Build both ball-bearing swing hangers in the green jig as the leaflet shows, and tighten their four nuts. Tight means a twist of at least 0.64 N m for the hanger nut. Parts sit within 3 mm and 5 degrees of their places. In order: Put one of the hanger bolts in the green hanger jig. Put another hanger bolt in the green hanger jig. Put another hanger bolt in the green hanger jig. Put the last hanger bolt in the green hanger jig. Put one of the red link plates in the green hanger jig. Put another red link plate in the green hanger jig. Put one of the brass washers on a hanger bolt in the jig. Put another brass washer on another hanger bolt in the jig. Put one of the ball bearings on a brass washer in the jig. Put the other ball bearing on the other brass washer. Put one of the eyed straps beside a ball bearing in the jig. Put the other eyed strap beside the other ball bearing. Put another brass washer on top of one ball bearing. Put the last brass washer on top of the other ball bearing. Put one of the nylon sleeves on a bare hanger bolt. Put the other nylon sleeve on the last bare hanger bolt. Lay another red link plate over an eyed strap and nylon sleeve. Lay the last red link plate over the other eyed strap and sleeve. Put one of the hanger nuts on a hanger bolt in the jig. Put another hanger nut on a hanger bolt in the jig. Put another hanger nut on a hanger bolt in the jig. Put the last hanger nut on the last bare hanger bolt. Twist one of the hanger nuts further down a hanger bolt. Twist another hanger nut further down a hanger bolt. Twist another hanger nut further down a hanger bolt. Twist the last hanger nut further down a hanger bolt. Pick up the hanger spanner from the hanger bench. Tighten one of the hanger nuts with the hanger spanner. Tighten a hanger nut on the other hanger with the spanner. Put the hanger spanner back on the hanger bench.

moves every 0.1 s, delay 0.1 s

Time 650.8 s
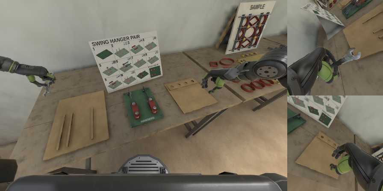C550 R581585334501600499474501597024t515527624i524566625m506566625r490540566l479539559e632544249 L365597353501600501413501451004t518468608i519442608m506455563r490458557l478459552e379548285 E500550

B470446566
B471447565
B472450562
B475456555
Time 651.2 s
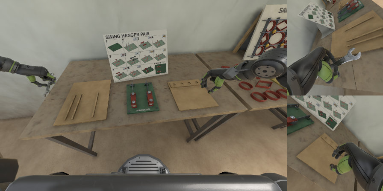C550 R580586334501600499474501597024t515527624i524566625m506566625r490540566l479539559e633544251 L365597353501600501413501451004t518468608i519442608m506455563r490458557l478459552e381549282 E500550

B480465544
L499500501 B485476530
B492487517
hold
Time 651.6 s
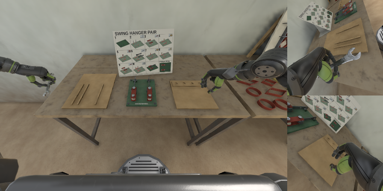C550 R580586334500600499474501597024t515527624i524566625m506566625r490540566l479539559e632544252 L364597353500600501413501451004t518468608i519442608m506455563r490458557l478459552e380549282 E500550

Lt501491494i501506498r500499499l500499499
hold
hold
hold
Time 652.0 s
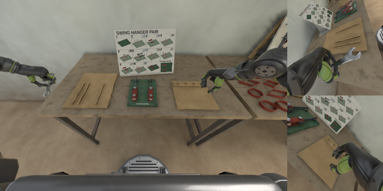C550 R580586334501600499474502597024t515527624i524566625m506566625r490540566l479539559e634544250 L365598353501600500413501451004t518468607i519442608m506455563r490457556l478458551e381549281 E500550

R503499498500496500500 L514495498500498500500
R503499500500491500500 L526494498500495500500
R503499501500487500500 L534493497500494500500
R505499501501480500500 L543491497500492500500
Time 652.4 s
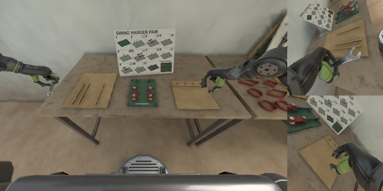C550 R581585335501600499459501591024t515527624i524566625m506566625r490540566l479539559e634544251 L376596352500600500416500445004t518468607i519442608m506455563r490457556l478458551e375548272 E500550

R508499501500474500500 L551490497501491500500
R509499502500471501500 L555490496501491500500
R509499502500470501500 L554491496500491500500e496494486
R508500502501469500500e497496512 L553492497500491499500
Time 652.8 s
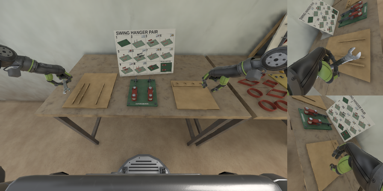C550 R584585336500600499425501566024t515527624i524566625m506566625r490540566l479539559e633544253 L399592351499600501425500434004t518468607i519442608m506455563r490457556l478458551e371546263 E500550

R508499503501469500500e495492517 L553492497500490499500
R508499503500469500500 L554493496500490500500
R508500502500469499500 L553495496500491500500
R508499502501469499500 L553494497501491499500
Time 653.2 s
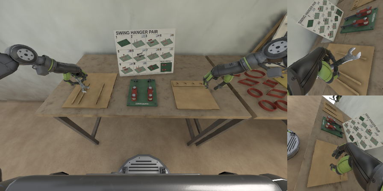C550 R587585337501600500405501530024t515527624i524566625m506566625r490540566l479539559e630541261 L420590350499600501434500425004t518468607i519442608m506455563r490457556l478458551e372544264 E500550

R508499503501469500500 L553494497501490499500
R508499503500469500500 L553495496500490499500
R508499503500469500500e485494529 L553496496500490499500
R508499502500469500500e483492530 L552496497500490500500
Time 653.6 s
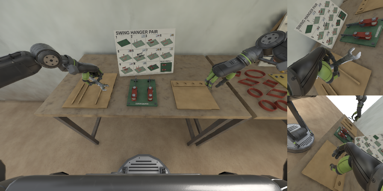C550 R591586339499600501402499478024t515527624i524566625m506566625r490540566l479539559e625540273 L446589349500600501447501415004t518468607i519442608m506455563r490457556l478458551e376541272 E500550

R508499503500469499500 L553496496500490500500
R507499503500469499500 L553498496500490499500
R507499503500469499500 L552498497500490499500e532487536
R507499503500469499500 L552499497500490500500e536486536
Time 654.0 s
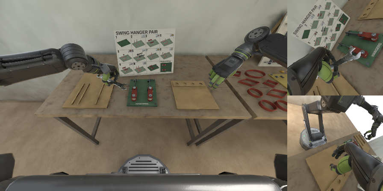C550 R595586341499600501423500436024t515527624i524566625m506566625r490540566l479539559e617538284 L469588347499600501460501408004t518468607i519442608m506455563r490457556l478458551e388535288 E500550

R507500502500470499500e479493522 L551499496501490500500e542488536
R506499502500471500500e477480519 L550499496501491499500e543489531
R505498503501471500500e474473517 L549499497500491499500
R505497502501473499500e476476514 L549500497500491500500
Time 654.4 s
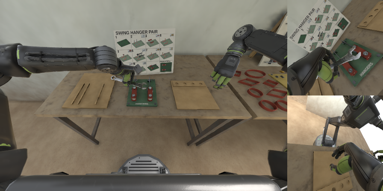C550 R597586342498600501458500409024t515527624i524566625m506566625r490540566l479539559e607531292 L492589346499600502473501404004t518468607i519442608m506455563r490457556l478458551e407530302 E500550

R505498502500477499500e479483511 L550502496500491500500
R504499501500482500500e485490508 L551502496501491500500
R502499501500487500500e490496505 L552502497501490499500
L552502497500490499500
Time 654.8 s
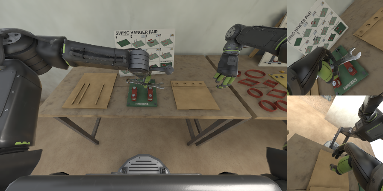C550 R599586343498600500481500402024t515527624i524566625m506566625r490540566l479539559e601526295 L515590345499600502487502401004t518468607i519442608m506455563r490457556l478458551e431528310 E500550

L552503497500491500500
L551504497501491500500
L550504496501491500500e558520500
L545504497501492499500e552531499
